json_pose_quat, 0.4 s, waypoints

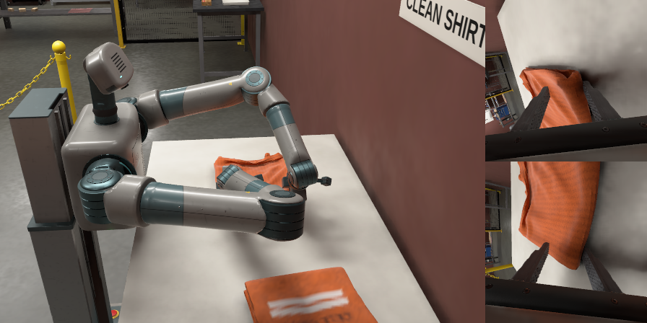R 393 137 845, 0 75 -67, -1 -67 -75, 69. L 602 149 844, 0 74 -67, 0 -67 -74, 68. Base. Camera 331 -1250 1733, 7 87 -48, 100 -8 -1
{"right": {"position": [0.393, 0.137, 0.845], "rotation": [0.408, -0.913, 0.004, 0.001], "gripper": 0.069}, "left": {"position": [0.602, 0.149, 0.844], "rotation": [0.406, -0.914, 0.000, 0.001], "gripper": 0.068}, "base": [0.000, 0.000, 0.000]}

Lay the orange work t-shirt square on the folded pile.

{"right": {"position": [0.394, 0.151, 0.845]}, "left": {"position": [0.602, 0.164, 0.844]}}
